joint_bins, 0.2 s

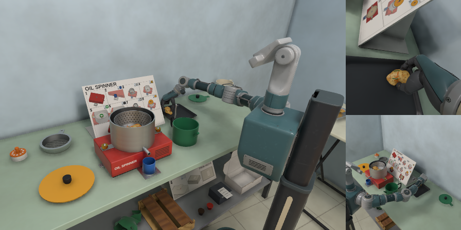R joints 77 37 -70 39 99 -60 -43, 735 -297 799, 0 0 -100, 80 60 0, 26, tips 15 22 125, 24 64 126, 6 63 125, -10 40 63, -21 40 57. Torso joints 564. Base. Camera -85 820 1488, 50 -73 -46, -80 -59 6

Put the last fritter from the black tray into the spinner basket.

129 129 128 130 128 127 129 60 128 128 128 128 128 128 128 128 128 128 128 128 128 128 128 128 128 128 128
